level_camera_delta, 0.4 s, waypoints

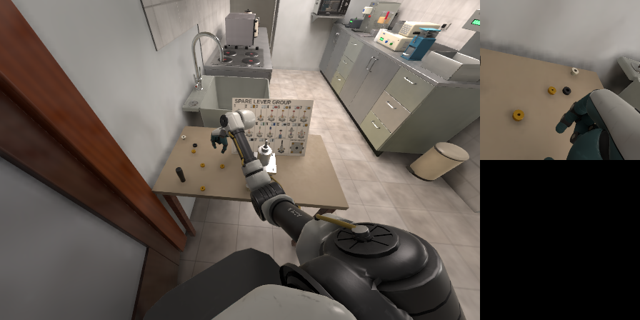R -91 544 558, -11 99 -9, -80 -3 60, 20, tips 15 22 124, 15 71 126, 6 43 74, -10 40 66, -22 39 59. Base. Head -29 46. Camera 672, 2 75 67, 100 -2 0

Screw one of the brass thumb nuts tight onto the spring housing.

R405573490497504503501t500499500i500501500m500500501r500500500l500500500 B500500500
